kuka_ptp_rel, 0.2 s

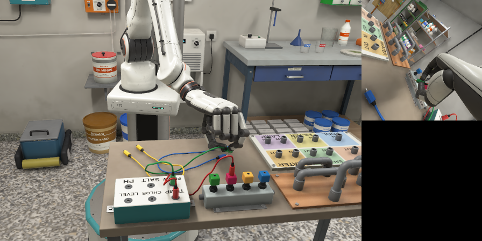R joints -27 19 125 -24 -37 14, 595 367 94, 45 22 -87, 44 79 43, 0, tips 25 53 154, 26 79 156, 9 64 89, -14 61 79, -31 60 72. Torso joints 527. Base. Camera 1348 288 547, -90 -7 -43, -9 100 3

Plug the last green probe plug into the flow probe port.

PTP_REL {A1 2.06, A2 0.46, A3 -0.40, A4 -3.18, A5 -4.72, A6 -3.10}
GRIP(0.6)
